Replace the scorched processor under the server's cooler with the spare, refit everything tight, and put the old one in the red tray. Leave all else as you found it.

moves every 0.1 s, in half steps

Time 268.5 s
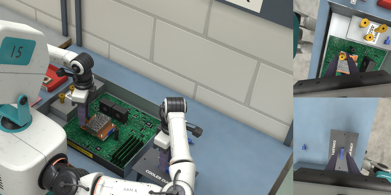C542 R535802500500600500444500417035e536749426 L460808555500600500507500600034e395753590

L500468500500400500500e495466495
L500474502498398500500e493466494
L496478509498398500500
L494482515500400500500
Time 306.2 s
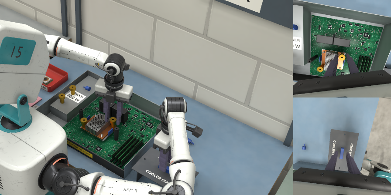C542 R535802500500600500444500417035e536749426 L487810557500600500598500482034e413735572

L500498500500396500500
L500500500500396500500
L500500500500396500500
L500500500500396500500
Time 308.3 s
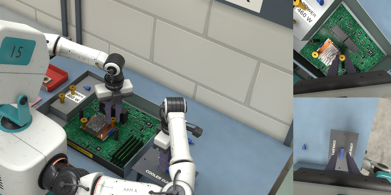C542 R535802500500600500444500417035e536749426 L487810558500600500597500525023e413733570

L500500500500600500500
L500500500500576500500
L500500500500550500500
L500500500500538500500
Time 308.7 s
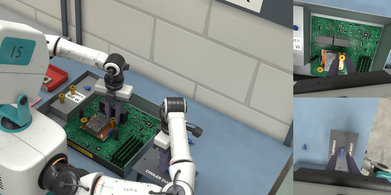C542 R535802500500600500444500417035e536749426 L487810558500600500595500468023e413735572

L500500500500536500500
L500500500500536500500
L500500500500536500500
L500500500500536500500
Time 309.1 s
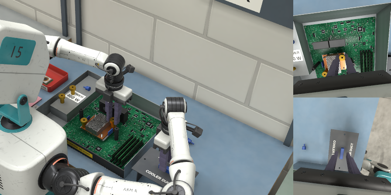C542 R535802500500600500444500417035e536749426 L487810558500600500583500444023e413737573

L500500500500536502500
L500500500500538502500
L500500500500538500500
L500500500500536500500
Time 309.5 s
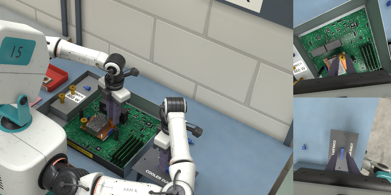C542 R535802500500600500444500417035e536749426 L487810558500600500565500424023e414739573

L500500500500540500500
L500500500500566500500
L500500500500588500500
L500500500500574500500
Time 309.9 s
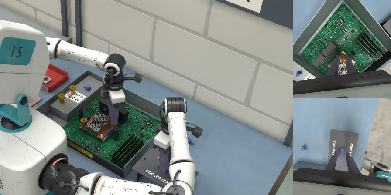C542 R535802500500600500444500417035e536749426 L487810558500600500523500403023e414741574

L500500500500552500500
L500500500500540500500
L500500500500538500500
L500500500500538500500
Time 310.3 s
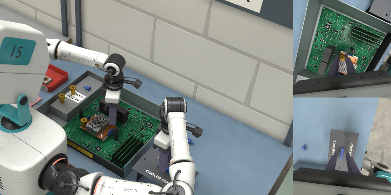C542 R535802500500600500444500417035e536749426 L487810558500600500490500400023e414742575

L500500500500538500500
L500500500500536500500
L500500500500536500500
L500500500500494500500
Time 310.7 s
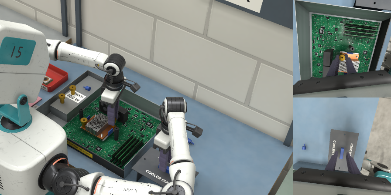C542 R535802500500600500444500417035e536749426 L487810558500600500465500406023e414743575

hold
hold
hold
hold
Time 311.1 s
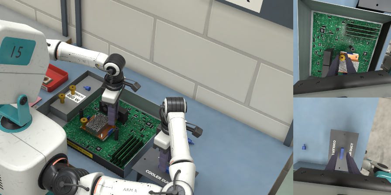C542 R535802500500600500444500417035e536749426 L487810558500600500473500404023e414743575

L500500500500536500500
L500500500500576500500
L500500500500592500500
L500500500500588500500
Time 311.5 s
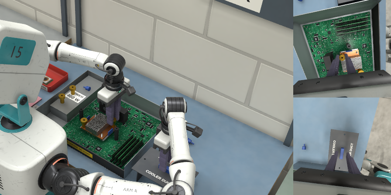C542 R535802500500600500444500417035e536749426 L487810558500600500435500424023e414745576

L500500500500556500500
hold
hold
hold
L500500500500504500511
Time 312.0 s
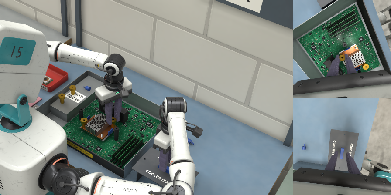C542 R535802500500600500444500417035e536749426 L487810558500600500419500441023e414746576

hold
hold
hold
hold
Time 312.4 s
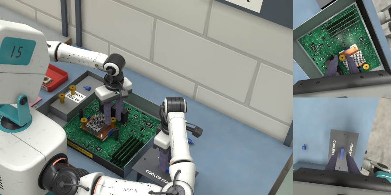C542 R535802500500600500444500417035e536749426 L487810558500600500418500442034e414746576

hold
hold
hold
L500484500500464500500
L498468501500428500500
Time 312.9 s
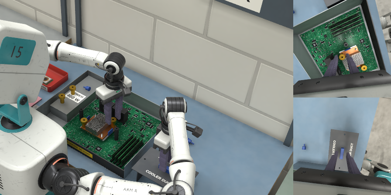C542 R535802500500600500444500417035e536749426 L487807558500600500431500428034e414745576

L481460510500418500500
L460460519500416500500
L437474529500416500500e437466529
L421492535500416500500
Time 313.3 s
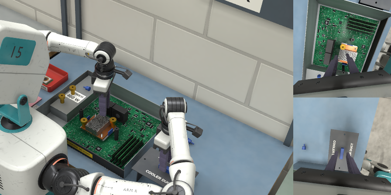C542 R535802500500600500444500417035e536749426 L476801563500600501488501401034e406738579

L415498540500416500500
L413500540498416500500
L414500538498416500500
L413500540500416502500
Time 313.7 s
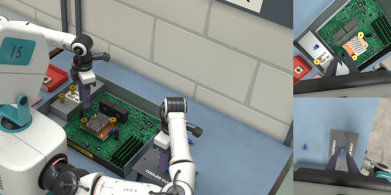C542 R535802500500600500444500417035e536749426 L457801572501600500550500414034e385735587

L415498540500416502500e415484511
L418500539500416502500e416486505
L432500532500416502500e432490501
L448500524500416502500e450490495
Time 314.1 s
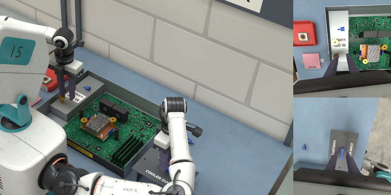C542 R535802500500600500444500417035e535749426 L441801579501600500592499462034e367732589

L463500515500416502500
L474500512500422502500
L486500507500452502500
L495500503500484500500
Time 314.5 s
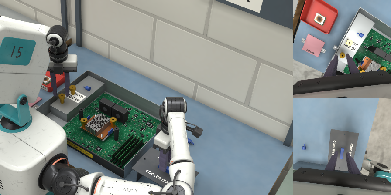C542 R535802500500600500444500417035e536749426 L436801581500600500600500507034e361730588

L500500500
hold
hold
hold
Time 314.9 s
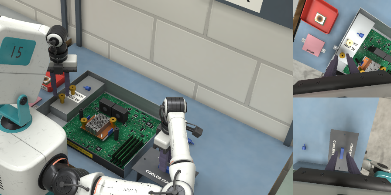C542 R535802500500600500444500417035e536749426 L436800581500600500600500507034e361730588

L501508502
L503516505
L501520502
L500516500
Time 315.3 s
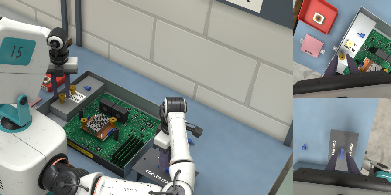C542 R535802500500600500444500417035e536749426 L436804582500600500600500507034e361731588

L500508500
hold
hold
L500500500500500500466
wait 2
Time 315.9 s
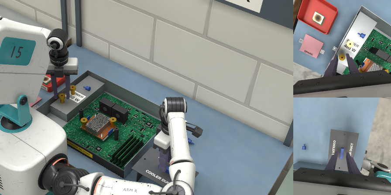C542 R535802500500600500444500417035e536749426 L436804582500600500600500507025e361732589

hold
hold
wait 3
L500490500500492500500
L500480500500484500500
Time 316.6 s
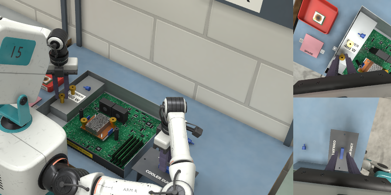C542 R535802500500600500444500417035e536749426 L436804582500600500600500509024e361731588

L500476500500480500500
L505476497500480500500
L524478479500480500500
L543482460500482500500
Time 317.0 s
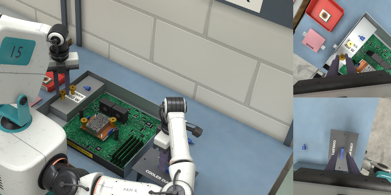C542 R535802500500600500444500417035e536749426 L438799580500600500597500525024e363728587

L560490445502482500500e565470480
L567496439500480500500e574472476
L568500437500480500500
L568500437500482500500
